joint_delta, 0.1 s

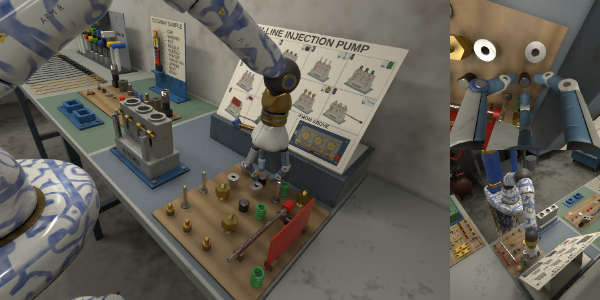R joints 8 48 -19 83 18 51 -17, 568 -189 843, 0 0 -100, 96 -27 0, 35, tips 0 -25 146, 22 13 146, -22 13 146. Torso joints 513. Base. Camera 110 -453 1237, 63 56 -54, 69 -72 7

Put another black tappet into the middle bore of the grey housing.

R501506503501501492498499t500500500i500500500m500500500 B500500500
